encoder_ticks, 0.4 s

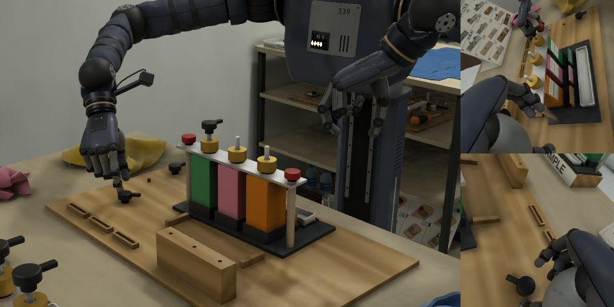R joints 74 49 -86 85 95 -43 -1, 604 -182 856, -13 21 -97, 82 57 2, 29, tips 15 16 124, 15 77 125, 7 44 74, -10 40 66, -22 39 59. L joints 103 67 -94 101 119 -67 -39, 500 260 1027, 0 0 -100, -34 94 0, 42, tips 15 -18 124, 24 -75 125, 6 -75 125, -10 -40 66, -21 -39 60. Torso joints 651. Base. Camera 1445 732 1371, -74 -57 -35, -61 79 0
2894,2604,1069,3016,3131,1556,2039,29,15,16,124,15,77,125,7,44,74,-10,40,66,-22,39,59,3221,2808,976,3197,3404,1284,1603,42,15,-18,124,24,-75,125,6,-75,125,-10,-40,66,-21,-39,60,651,0,0,2048

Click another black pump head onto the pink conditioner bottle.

2968,2596,978,3110,2893,1557,2220,29,15,16,125,15,77,125,7,44,75,-10,40,66,-21,39,59,3223,2807,977,3197,3405,1282,1605,42,15,-18,124,24,-75,125,5,-76,125,-10,-40,66,-21,-39,60,649,0,0,2048
